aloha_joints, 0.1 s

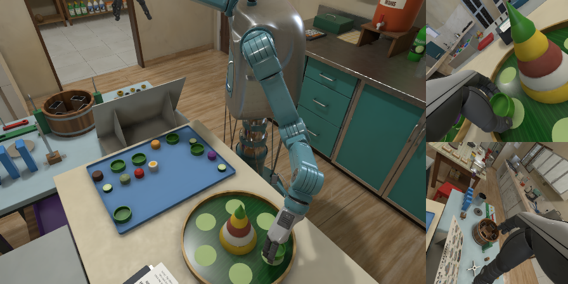R joints 114 0 -62 75 63 -110 66, 504 35 479, 0 0 -100, 100 0 0, 96, tips 15 -12 123, 21 106 124, 4 106 125. L joints -21 22 88 90 45 -73 -23, 56 727 55, 1 1 -100, -59 -81 -1, 51, tips 15 -14 124, 21 -80 125, 4 -81 125. Torso joints 325. Base. Camera 240 1146 813, -2 -76 -65, -100 3 0
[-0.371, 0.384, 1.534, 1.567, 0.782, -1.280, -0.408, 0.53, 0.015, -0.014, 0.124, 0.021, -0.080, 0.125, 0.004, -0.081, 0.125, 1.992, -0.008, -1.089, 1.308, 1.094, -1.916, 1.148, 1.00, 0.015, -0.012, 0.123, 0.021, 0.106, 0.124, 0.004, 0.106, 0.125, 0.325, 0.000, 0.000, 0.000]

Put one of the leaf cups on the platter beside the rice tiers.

[-0.367, 0.379, 1.528, 1.565, 0.779, -1.273, -0.411, 0.38, 0.016, -0.025, 0.123, 0.021, -0.072, 0.124, 0.004, -0.077, 0.124, 1.992, -0.008, -1.090, 1.308, 1.094, -1.916, 1.148, 1.00, 0.015, -0.012, 0.123, 0.021, 0.106, 0.124, 0.004, 0.106, 0.125, 0.325, 0.000, 0.000, 0.000]
